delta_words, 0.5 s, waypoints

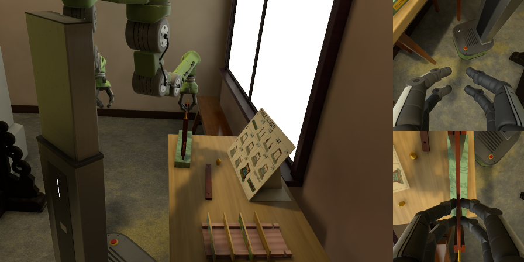R 2 606 1523, 0 100 -1, -100 0 1, 0, tips 18 -7 146, 18 8 146, -18 8 146, -18 -8 146. L -463 685 1685, 26 85 -45, -87 1 -49, 24, tips 19 20 146, 18 -20 147, -18 -20 146, -18 20 147. Base. Camera 842, 4 43 90, 100 -8 0

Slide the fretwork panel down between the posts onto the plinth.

R down 112 tipaway 0t500518490i500476486m500479489r500520490 L right 0 open 1t500499500i500500500m500500500r500500500 B500500500
